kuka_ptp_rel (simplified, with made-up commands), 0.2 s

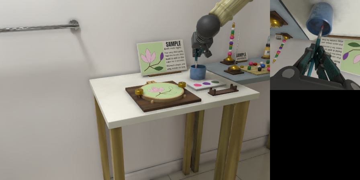R joints 137 46 17 120 47 73 -49, 730 -497 135, 51 -65 -57, 79 62 0, 11. Torso joints 591. Base. Camera 234 450 351, 65 -66 -37, -72 -69 -3

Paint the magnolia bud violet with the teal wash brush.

PTP_REL {A1 1.22, A2 1.75, A3 -0.99, A4 1.48, A5 -1.16, A6 0.59, A7 -0.34}
GRIP(0.2)
